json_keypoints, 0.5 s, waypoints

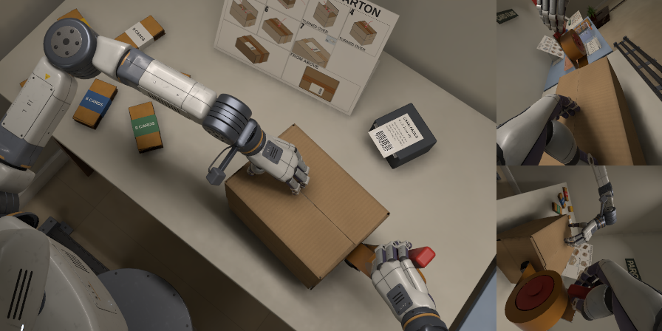R 581 -366 342, 67 14 -73, -11 99 9, 16, tips 15 38 124, 21 69 125, 4 69 124, -12 67 122, -28 67 109. L 542 -75 228, 1 -1 -100, -46 89 -1, 86, tips 15 4 125, 21 -97 125, 4 -97 125, -12 -98 121, -27 -97 106. Base. Camera 273 -303 1317, 22 25 -94, 76 -65 0
{"right": {"points": [500.1, -382.7, 429.7, 582.5, -384.0, 340.7, 578.6, -348.1, 343.9], "thumb": [14.8, 37.7, 123.8], "index": [20.9, 69.1, 125.2], "middle": [4.4, 68.8, 124.5], "ring": [-12.5, 67.4, 121.9], "little": [-27.7, 66.5, 109.1]}, "left": {"points": [541.2, -74.0, 347.7, 517.6, -27.8, 227.2, 566.7, -121.4, 228.1], "thumb": [14.8, 3.8, 124.7], "index": [21.1, -97.0, 124.9], "middle": [3.7, -96.9, 125.2], "ring": [-12.5, -97.8, 121.4], "little": [-27.4, -97.3, 106.0]}, "base": [0.0, 0.0, 0.000]}

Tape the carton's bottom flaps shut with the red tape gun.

{"right": {"points": [498.6, -347.9, 450.6, 580.0, -338.1, 362.4, 577.6, -316.9, 365.2], "thumb": [13.4, 65.4, 110.5], "index": [21.3, 57.7, 122.1], "middle": [4.6, 64.1, 123.1], "ring": [-12.6, 62.7, 120.6], "little": [-27.6, 66.1, 109.0]}, "left": {"points": [541.8, -73.2, 341.2, 520.9, -33.0, 221.3, 562.8, -113.2, 221.2], "thumb": [14.2, -0.1, 125.3], "index": [21.0, -97.1, 124.8], "middle": [4.0, -94.5, 125.8], "ring": [-12.6, -98.3, 121.6], "little": [-27.0, -99.0, 105.2]}}
